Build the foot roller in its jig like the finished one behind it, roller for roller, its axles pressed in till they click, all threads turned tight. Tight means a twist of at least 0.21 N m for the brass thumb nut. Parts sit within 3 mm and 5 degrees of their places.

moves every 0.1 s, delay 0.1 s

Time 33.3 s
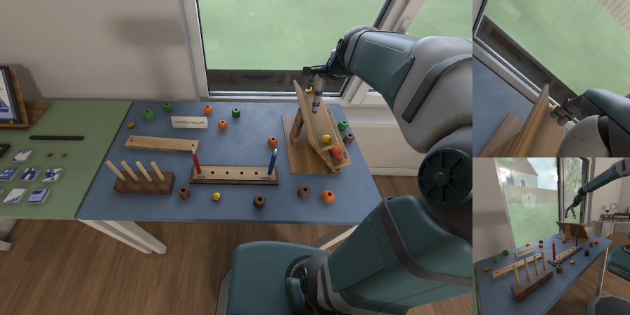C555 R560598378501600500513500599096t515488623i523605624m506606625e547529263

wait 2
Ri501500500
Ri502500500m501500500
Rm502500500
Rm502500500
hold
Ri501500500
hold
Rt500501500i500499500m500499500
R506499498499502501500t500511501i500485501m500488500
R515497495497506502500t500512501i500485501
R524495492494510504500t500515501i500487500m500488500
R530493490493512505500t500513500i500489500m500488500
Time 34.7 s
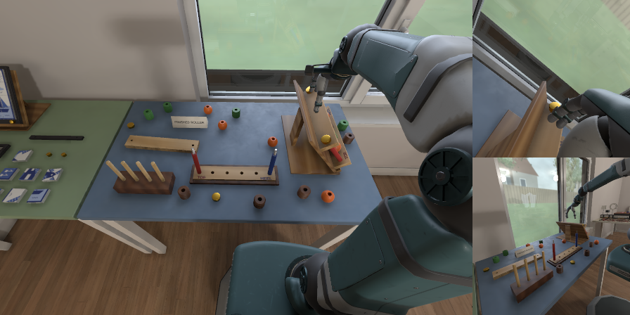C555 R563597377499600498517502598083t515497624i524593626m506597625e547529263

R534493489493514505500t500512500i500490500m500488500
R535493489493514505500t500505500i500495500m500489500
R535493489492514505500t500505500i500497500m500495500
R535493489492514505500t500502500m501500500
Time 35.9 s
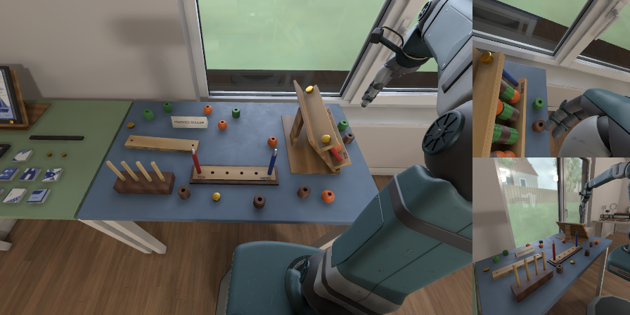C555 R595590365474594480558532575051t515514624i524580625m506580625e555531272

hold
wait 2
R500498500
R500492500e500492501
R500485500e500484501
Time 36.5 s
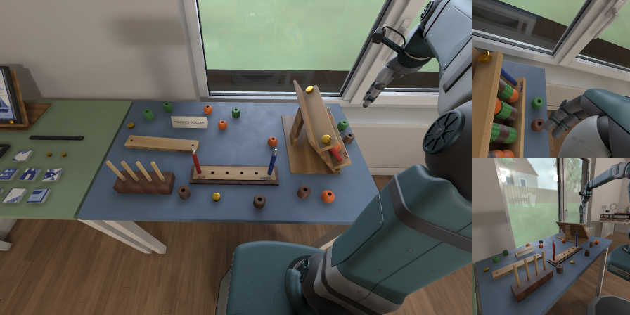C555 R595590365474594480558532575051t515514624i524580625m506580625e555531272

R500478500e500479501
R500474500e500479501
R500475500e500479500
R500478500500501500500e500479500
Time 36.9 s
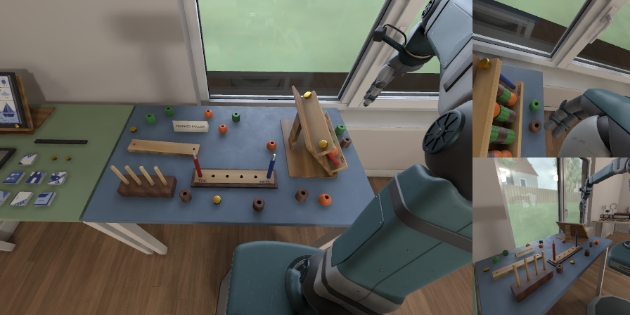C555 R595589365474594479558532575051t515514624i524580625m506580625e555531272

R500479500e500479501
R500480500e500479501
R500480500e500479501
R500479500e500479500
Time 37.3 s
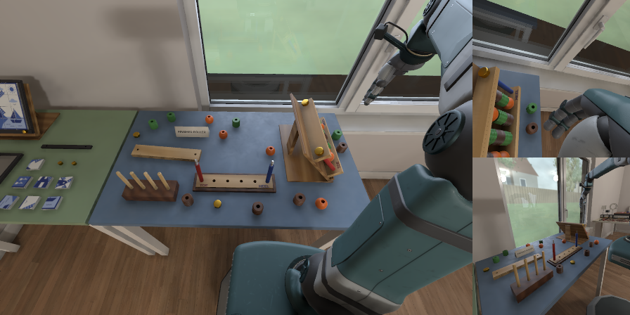C555 R595588365474594480558532574051t515514624i524580625m506580625e555531272

R500479500e500479500
R500482500e500479500
R500488500e500481501
hold
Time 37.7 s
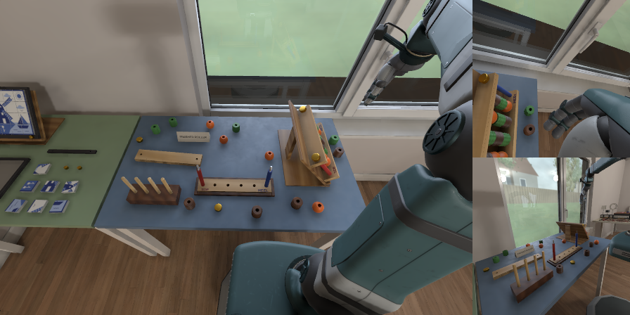C555 R595589365474594480558532575051t515514624i524580625m506580625e555531272

R500499500
hold
hold
hold
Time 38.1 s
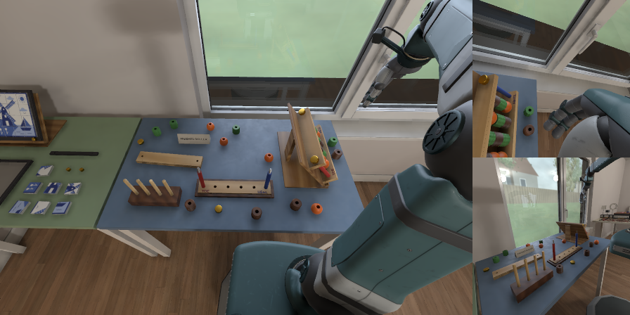C555 R595590365474594480558532575051t515514624i524580625m506580625e555531272

R488503498501497499500t500507500i500493500m500493500
R475506496502493499500t500512500i500488500m500488500
R461508493503489498500t500512500i500488500m500488500
R452511491503487497500t500503500i500499500m500498500
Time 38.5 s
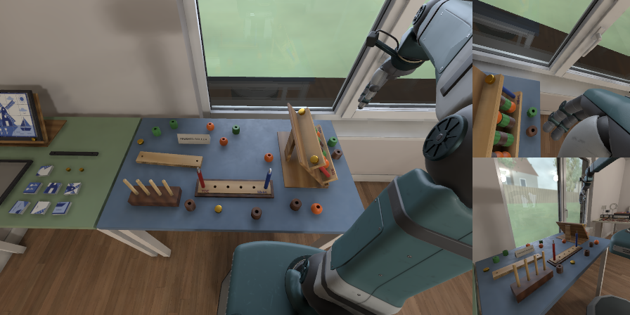C555 R590591364476595480555531578040t515519625i524574626m506574626e553530269

R447513491504485497500t500507498i500497499m500497498
R444513491504484497500t500500499i500498500m500498500
R443513491504484498500t500505499i500495499m500495499
R443513491505483498500t501508499i499494499m500495499
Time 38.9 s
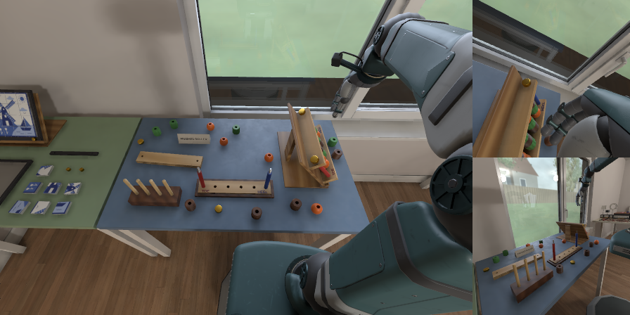C555 R573596360483597481541525588027t515527624i524569625m506569625e547528258

R443513491505483498500t500500501i500499500m500500501
R442513490505482498500t500500501i500499500m500499500
R442513490504482499500t499495501i501503501m500502501
R443513491505482499500
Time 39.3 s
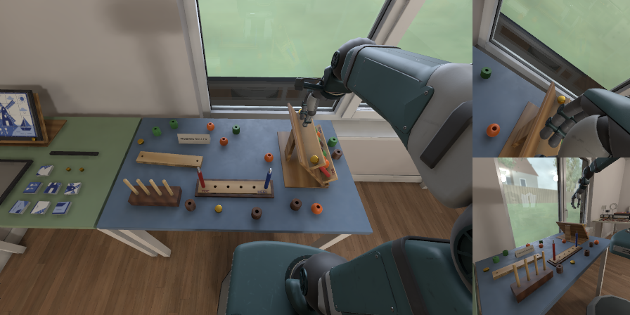C555 R548603356492599485515516597021t515529624i523565625m506565625e545528249

R444513491505482499500
R443512490505482499500
R443512490505482500500
R444513490505482500500
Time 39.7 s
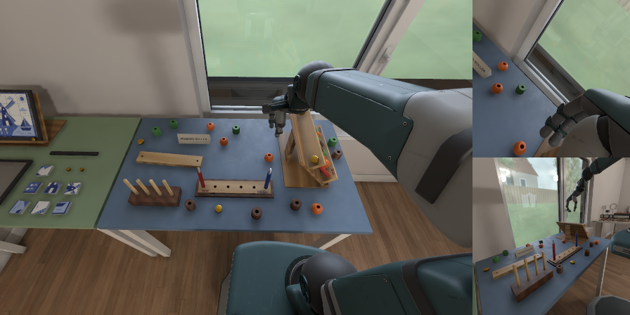C555 R526608352498600490489509599025t515527624i524567625m506566625e547529245

R446513490505483500500
R449512490504484500500
R459509492504488501500
R470506494503492501500
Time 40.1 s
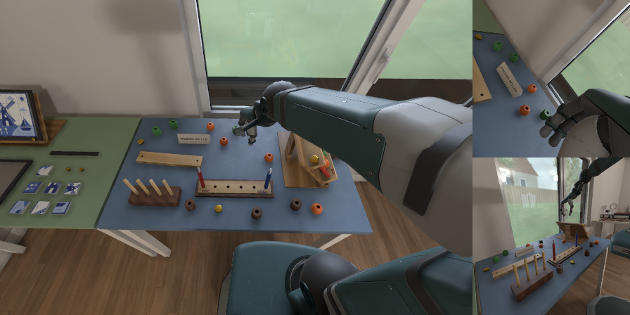C555 R505613348501600497465503594025t515527624i524567625m506566625e548528247

R481503496501495501500
R489502498501497500500
hold
R498500499
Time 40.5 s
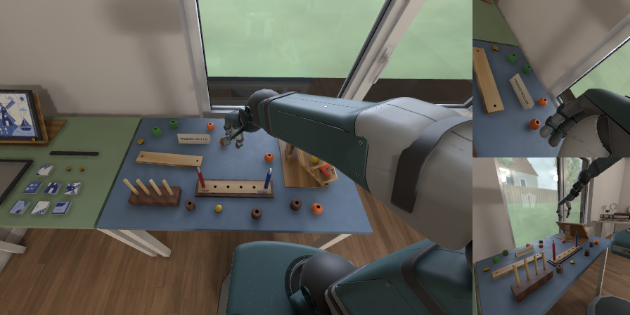C555 R497615347500600500457500590025t515527624i524567625m506566625e547528249

hold
hold
hold
B500500496
B500500488
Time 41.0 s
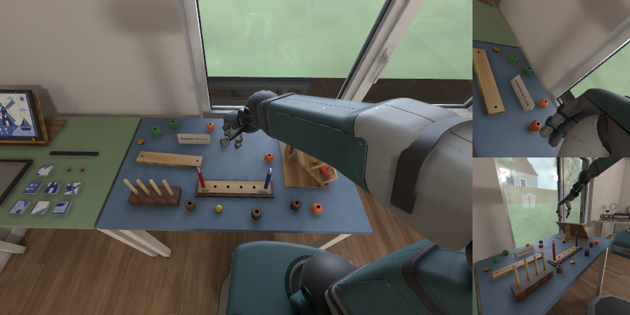C555 R496615347500600500457500590025t515527624i524567625m506566625e547528249

B500500477
B500500468
R501500500 B500500460
B500500452
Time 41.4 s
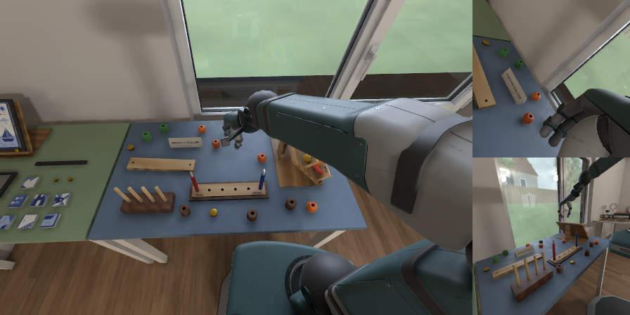C555 R496615347500600500457500590025t515527624i524567625m506566625e547528249

B500500445
B500500438
B500500433
B500500427
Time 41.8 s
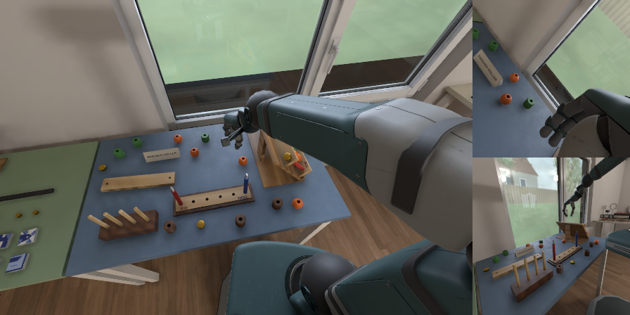C555 R497615347500600500457500590025t515527624i524567625m506566625e547528249

R501500501 B500500423
B500500420
B500500417
B500500415
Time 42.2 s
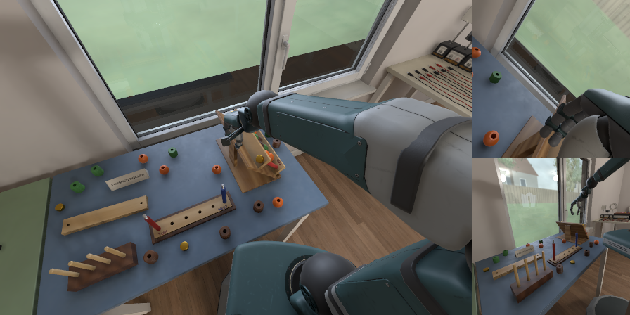C555 R497615347500600500457500590025t515527624i524567625m506566625e547528249

B500500415
B500500416
B500500417
B500500421
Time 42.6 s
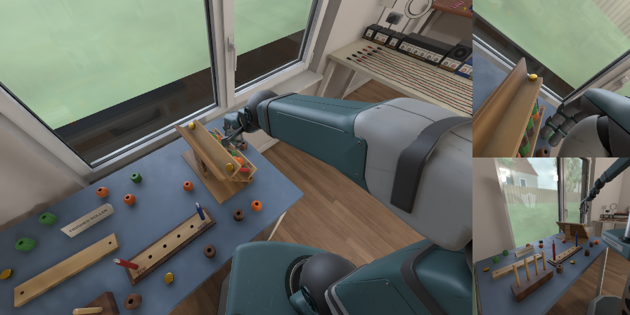C555 R497615347500600500457500590025t515527624i524567625m506566625e547528249

B500500424
B500500429
B500500434
B500500440
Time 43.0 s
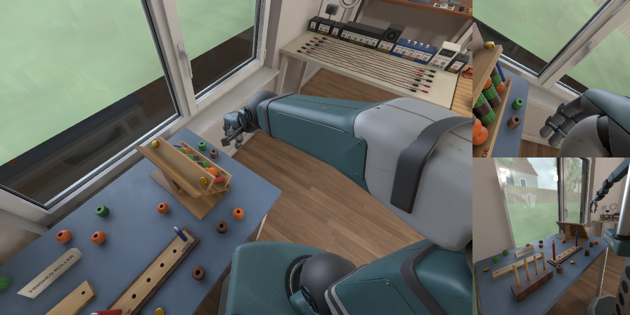C555 R497615347500600500457500590025t515527624i524567625m506566625e547528249

B500500447
B500500456
R500500499 B500500464
B500500472
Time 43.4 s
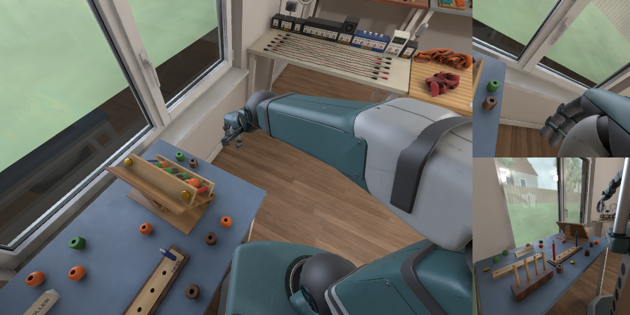C555 R497615347500600500457500590025t515527624i524567625m506566625e547528249

R499499500 B500500481
B500500490
R499500500 B497500498
R500500499500500500500 B490500500
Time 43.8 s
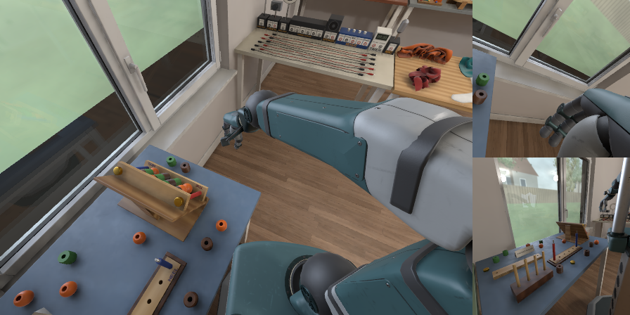C555 R496615347500600500457500590025t515527624i524567625m506566625e547528249

B479500501
B468500500
B459500500
B451500500
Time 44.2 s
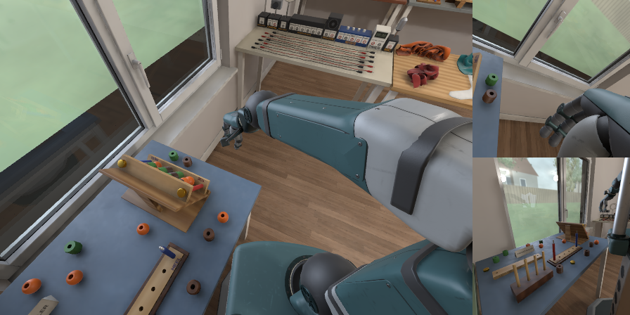C555 R496615346500600500457500590025t515527624i524567625m506566625e548528250

R500500500 B443500500
B437500500
B433500500
B431500499
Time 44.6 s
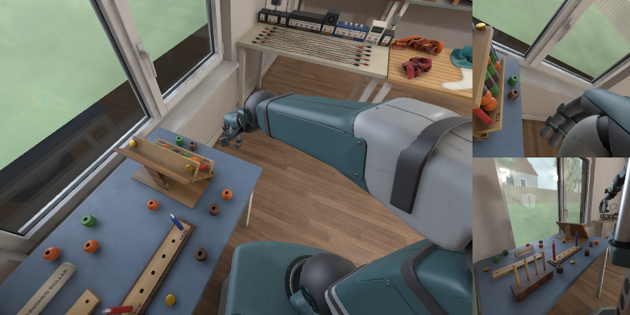C555 R496615346500600500457500590025t515527624i524567625m506566625e548528252

B431500499
B432500499
B434500500
B438500500
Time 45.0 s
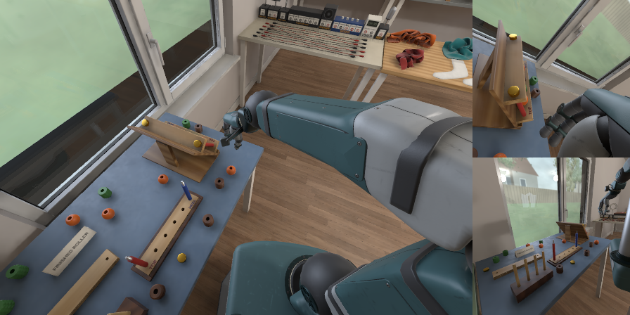C555 R496615347500600500457500590025t515527624i524567625m506566625e548528252

B444500500
B452500500
B460500500
B470500500
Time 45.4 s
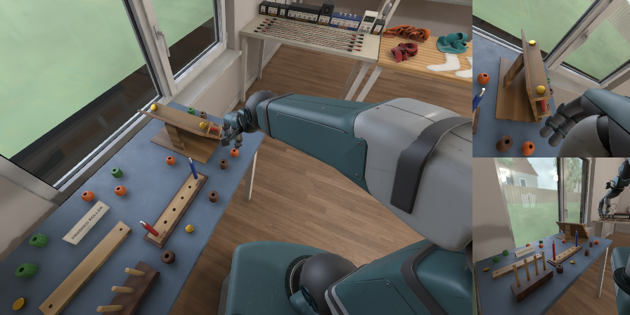C555 R496615347500600500457500590025t515527624i524567625m506566625e548528251

B480500500
B491500500
B498500505
B501500516
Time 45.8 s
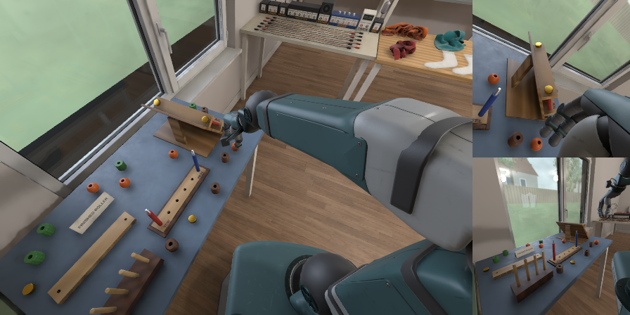C555 R496615347500600500457500590025t515527624i524567625m506566625e547528249

R500500500 B500500531
B500500544
R499500499 B500500555
B500500565
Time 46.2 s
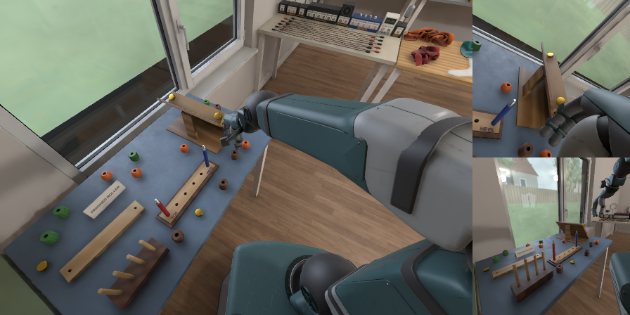C555 R496615347500600500457500590025t515527624i524567625m506566625e548528249

B500500572
B500500576
B500500577
B500500576
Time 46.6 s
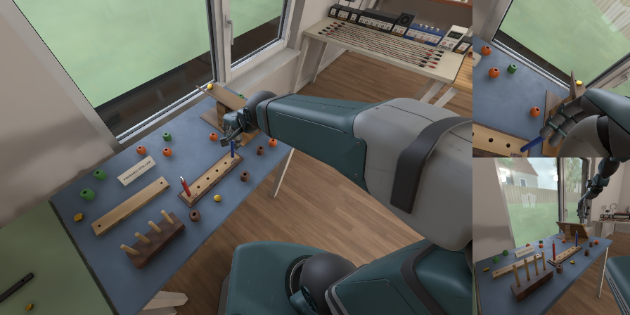C555 R496615346500600500457500590025t515527624i524567625m506566625e548528249

B500500572
B500500564
B500500555
B500500544
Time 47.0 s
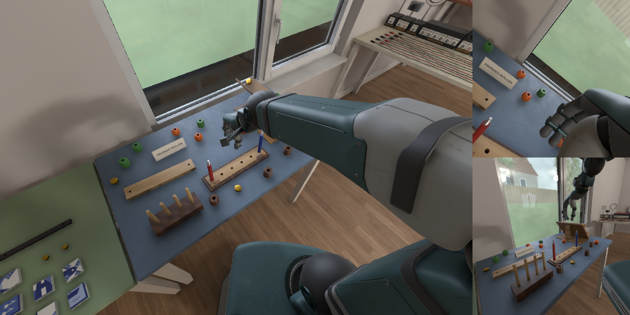C555 R496615346500600500457500590025t515527624i524567625m506566625e548528249

B500500532
B500500518
R501499500
hold
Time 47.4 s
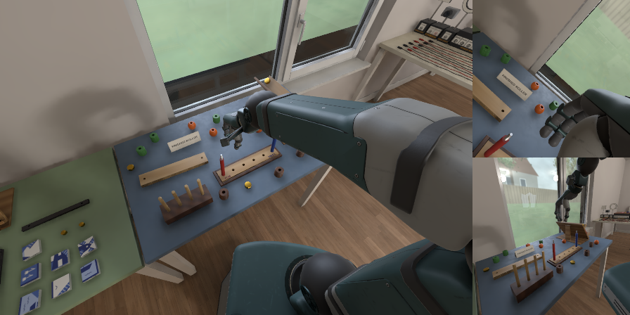C555 R496615346500600500457500590025t515527624i524567625m506566625e547528249

hold
hold
R491503495501497500500
R481507490501494501500
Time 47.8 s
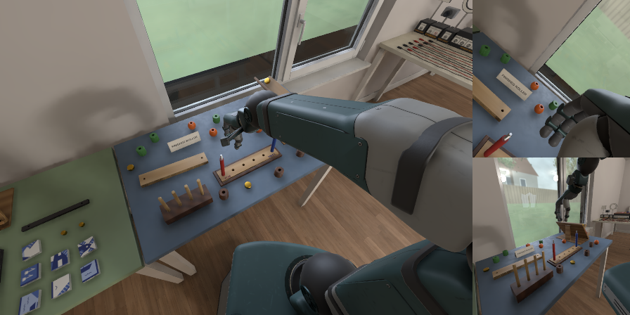C555 R496615346500600500456500590025t515527624i524567625m506566625e547528248

R470511484502491501500
R462514480502489502500
R458516477503488502500
R455516476503487502500
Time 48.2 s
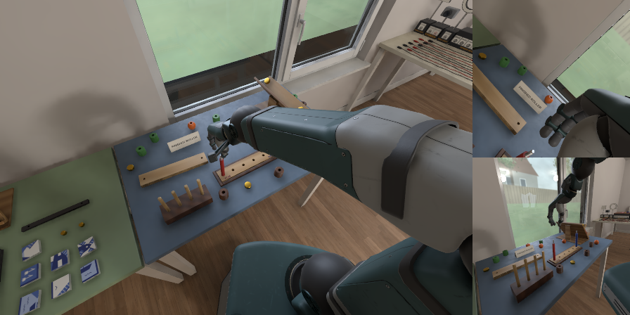C555 R483620340498600503445496583025t515526624i524567625m506566625e547528250

R454516475502487502500
R453516474502487503500
R453516473502487503500
R454516474502488503500
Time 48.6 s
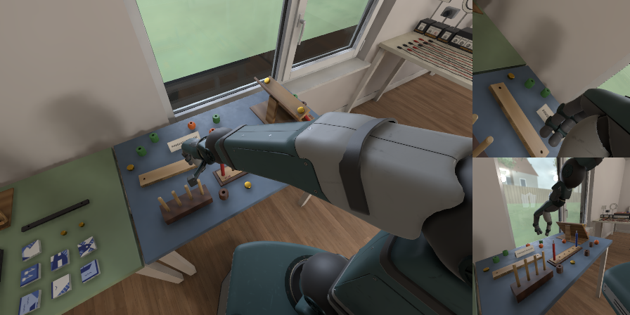C555 R465627330495600506430492571025t515526624i524567625m506566625e543528255

R454516474502488504500
R454516474502489504500
R457515476502490503500
R463514479501491503500
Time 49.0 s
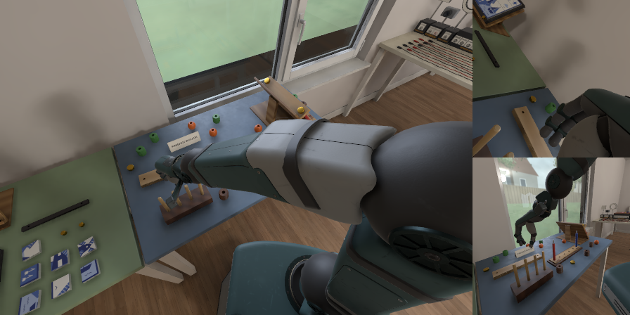C555 R447634320490599508420487558025t515526624i524567625m506566625e534529261

R472510483501494503500
R481507488500496502500
R488503492500497501500
R493502496
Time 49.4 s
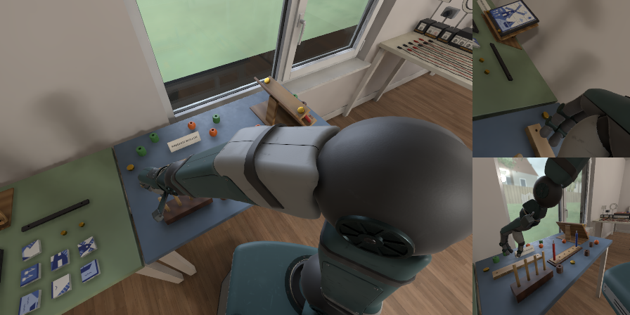C555 R436638315486599508416484551025t515526624i524567625m506566625e526531264

hold
hold
R500500499
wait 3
R501511499
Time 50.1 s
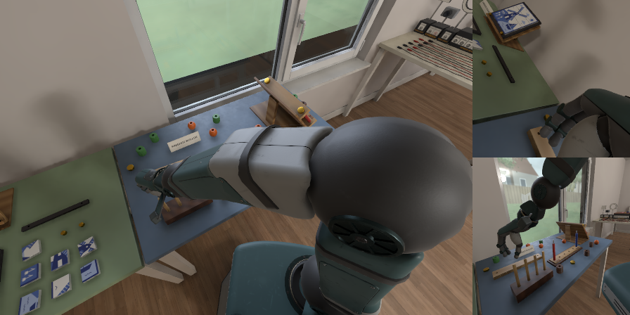C555 R435638314486599508415484550025t515526624i524567625m506566625e525532265

R502524498
R502534499
R501537500
R501539500
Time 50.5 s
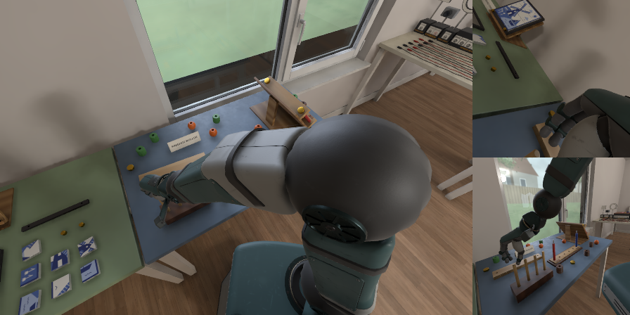C555 R435646313486599508415484550025t515526624i524567625m506566625e520534268

R501539500
R500532500
R500524500
R500513500
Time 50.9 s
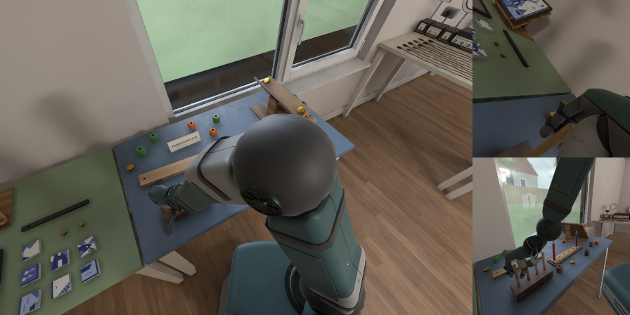C555 R436662313486599508415484550025t515526624i524567625m506566625e509540274

hold
hold
hold
hold
Rt500505500i500495500m500495500
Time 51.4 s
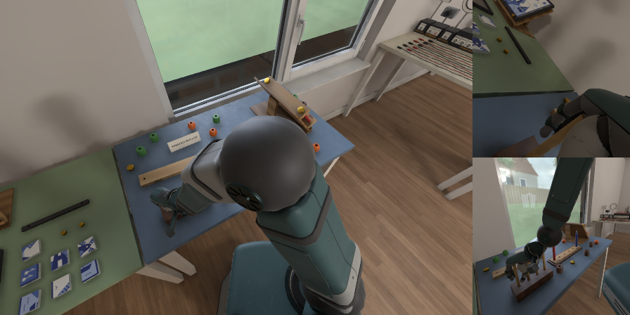C555 R435665313486599508415484550025t515526624i524567625m506566625e506541276

hold
Rt500505500i500495500m500495500
Rt500504500i500494500m500495500
Rt500504500i500495500m500495500
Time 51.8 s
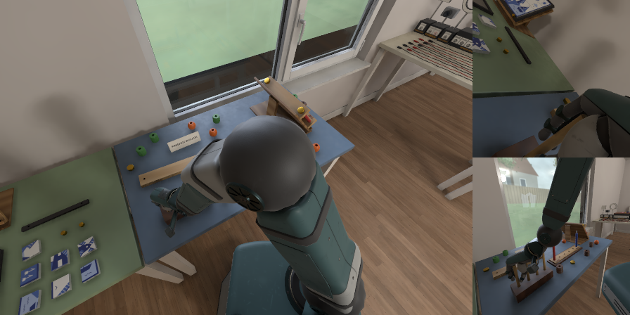C555 R435665313486599508415484550016t515531624i524562625m506562625e506541276

Rt500504500i500494500m500495500
Rt500504500i500494500m500495500
Rt500504500i500494500m500495500
Rt500499500i499499499m500495500
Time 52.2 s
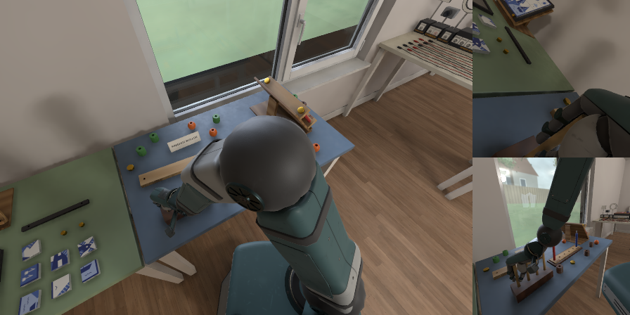C555 R435665313486599508415484550006t515535625i525556626m506555626e507541276

Rt501504499i499497499m500499499
Rt501510497i498495498m500498498
Rt501511496
R501498500t501510497m500497498
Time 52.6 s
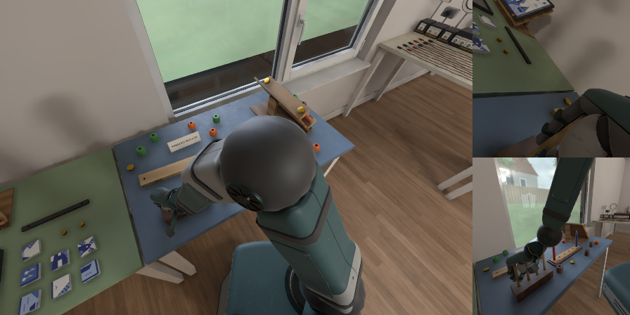C555 R436665313486599508415484550003t515536624i524555626m506554625e507541276

R501489500i499493498m500496498
R500480500
R500473500t501510497
R500470500
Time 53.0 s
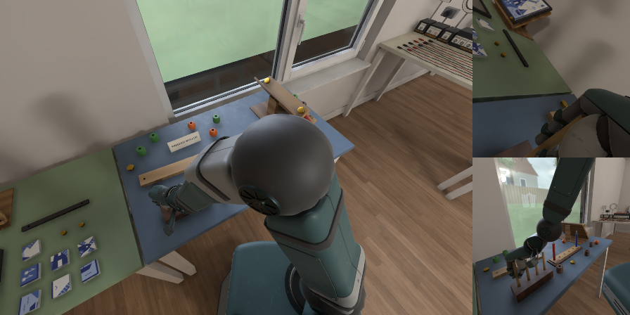C555 R436660313486599508415484550003t515536624i525554626m507554625e510539274

R500464500
R501459500
R504453502500501500500
R509449506500502500500
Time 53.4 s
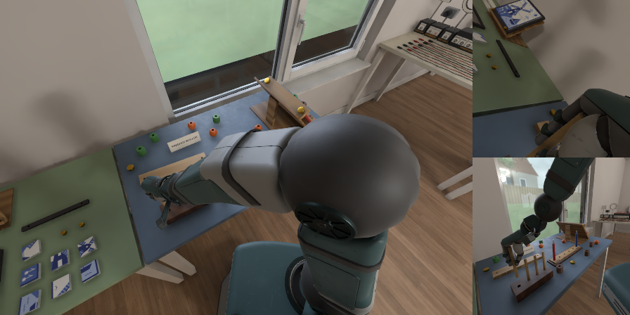C555 R436644313486599508415484550002t515536624i525554626m507554625e520534268

R517450512500504500500
R524455518500506500500
R532463523500509500500t502511497m499496498
R538471527500511500500t502512496i497493497m499495498
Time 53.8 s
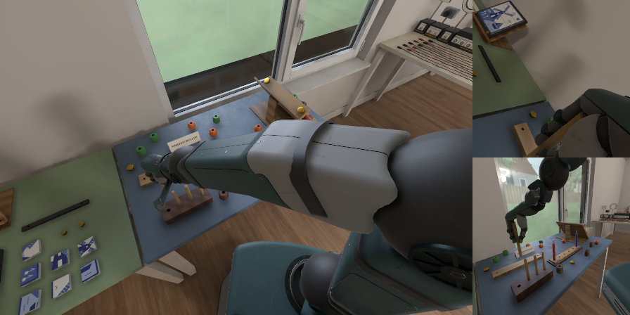C555 R444624319486599510419483556002t515536624i525554626m507554625e535529259

R542479530500512500500t503513496i497492497
R544485532500512499500
R545491534500513499500
R547494535500514499500
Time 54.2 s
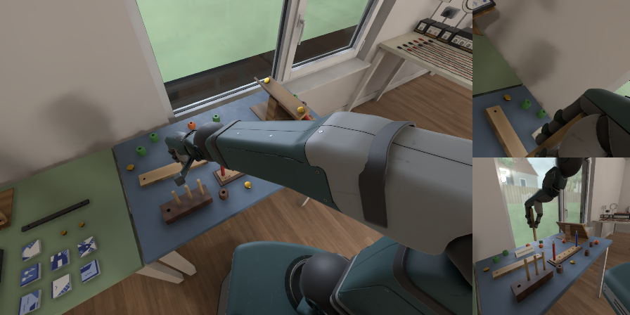C555 R461615331488599511430483570002t515537624i524555626m506553625e545528253

R548498535500514500500
R549500535501514500500
R549503535501514499500
R549505535500514499500
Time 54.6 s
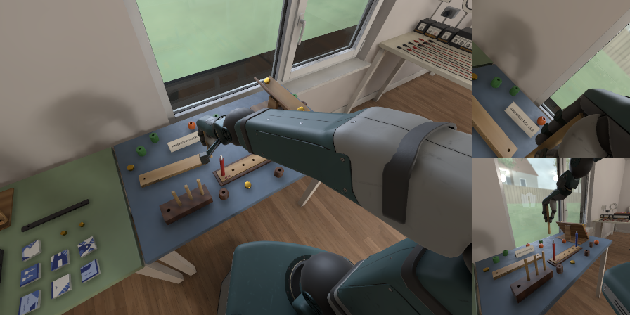C555 R479614345490599514446483582002t515537624i524555626m506553625e547528250

R549507535500514499500
R548508535500514500500
R548509535501514500500
R549510535501513499500
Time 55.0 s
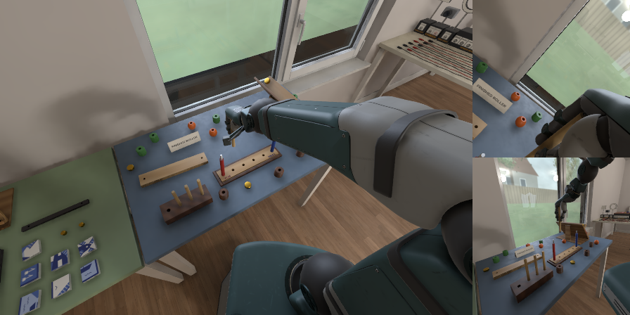C555 R498617358493599515463484592002t515537624i524555626m506553625e545528253

R549512534500513499500
R548513533500513499500
R546513532501511499500
R543512529501510499500
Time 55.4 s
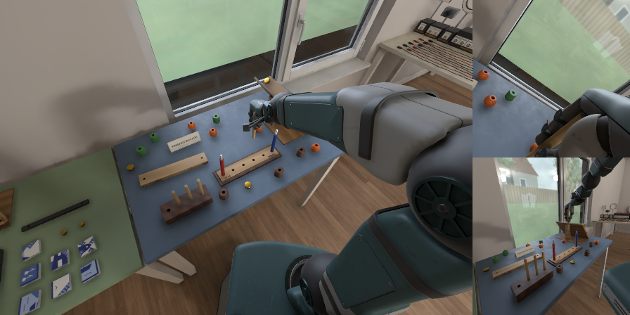C555 R517621372496599516480484597002t515537624i524555626m506553625e544529261

R534511522500508500500
R524508516500506500500
R515505509
R508503505
